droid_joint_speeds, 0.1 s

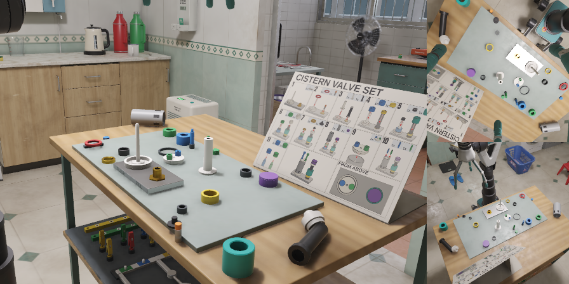R joints 9 140 0 102 -40 88 98, 380 -363 1246, 0 0 -100, 0 100 0, 175, tips 0 -96 200, 83 48 200, -83 48 200. Torso joints 345. Base. Camera -203 -1025 1240, 66 68 -31, 72 -69 3

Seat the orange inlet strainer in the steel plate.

[0.10, -0.28, 0.08, 0.06, -0.23, 0.17, -0.38, 0.01, 0.000, 0.040, 0.000, -0.040, -0.020, 0.000, 0.040, -0.020, 0.000, -0.002, 0.000, 0.000, 0.00]
